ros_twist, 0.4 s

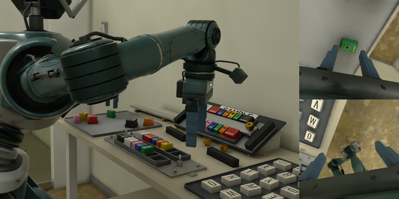R 370 -345 212, 0 0 -100, -52 -86 0, 110. L 330 634 66, -2 1 -100, -50 86 2, 47. Base. Camera 79 -1062 435, 24 95 -19, 97 -24 3

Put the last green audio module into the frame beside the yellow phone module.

right_twist: {linear: {x: 0.000, y: 0.000, z: 0.000}, angular: {x: 0.00, y: 0.00, z: 0.00}}
right_gripper: {position: 0.110}
left_twist: {linear: {x: 0.000, y: 0.000, z: -0.074}, angular: {x: 0.00, y: 0.00, z: -0.02}}
left_gripper: {position: 0.047}
cmd_vel: {linear: {x: 0.000, y: 0.000}, angular: {z: 0.000}}
